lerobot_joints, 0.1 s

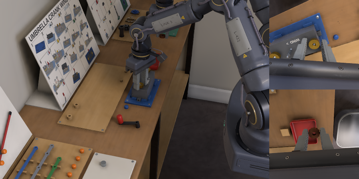R joints 18 32 5 89 -27 56 -91, 494 -353 110, 0 0 -100, -100 -3 0, 26. L joints -58 71 -51 79 36 59 163, 498 -49 69, 0 1 -100, 41 91 0, 32. Torso joints 465. Base. Camera 147 1218 1010, 23 -77 -59, -96 -29 1
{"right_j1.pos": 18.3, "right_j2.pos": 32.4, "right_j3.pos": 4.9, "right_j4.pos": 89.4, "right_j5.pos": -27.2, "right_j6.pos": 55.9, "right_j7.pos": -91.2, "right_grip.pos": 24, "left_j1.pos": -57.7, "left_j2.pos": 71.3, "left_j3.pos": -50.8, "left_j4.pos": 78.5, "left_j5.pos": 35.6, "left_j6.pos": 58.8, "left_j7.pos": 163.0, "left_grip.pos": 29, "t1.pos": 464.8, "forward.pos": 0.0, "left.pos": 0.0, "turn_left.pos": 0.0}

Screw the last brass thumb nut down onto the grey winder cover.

{"right_j1.pos": 18.3, "right_j2.pos": 32.4, "right_j3.pos": 4.9, "right_j4.pos": 89.4, "right_j5.pos": -27.2, "right_j6.pos": 55.9, "right_j7.pos": -91.2, "right_grip.pos": 15, "left_j1.pos": -57.7, "left_j2.pos": 71.3, "left_j3.pos": -50.8, "left_j4.pos": 78.4, "left_j5.pos": 35.6, "left_j6.pos": 58.8, "left_j7.pos": 163.0, "left_grip.pos": 16, "t1.pos": 464.8, "forward.pos": 0.1, "left.pos": -0.1, "turn_left.pos": 0.0}
